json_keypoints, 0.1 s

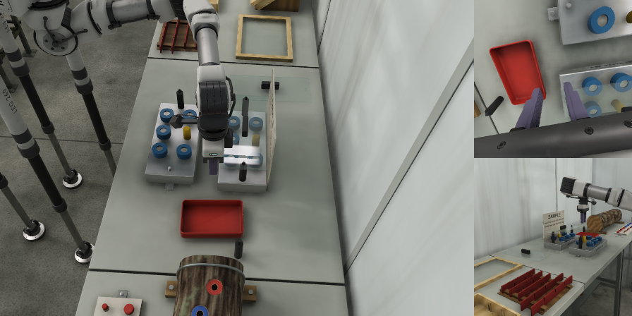R 747 -160 144, -1 1 -100, -38 93 1, 34. Base. Camera 988 -749 968, -18 60 -78, 94 34 4
{"arm": {"points": [748.4, -160.3, 263.5, 757.2, -184.4, 143.2, 736.9, -134.7, 143.8]}, "base": [0.0, 0.0, 0.000]}

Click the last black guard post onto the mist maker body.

{"arm": {"points": [783.5, -201.1, 251.5, 792.9, -225.1, 131.3, 773.5, -175.1, 131.7]}, "base": [0.0, -0.1, 0.000]}
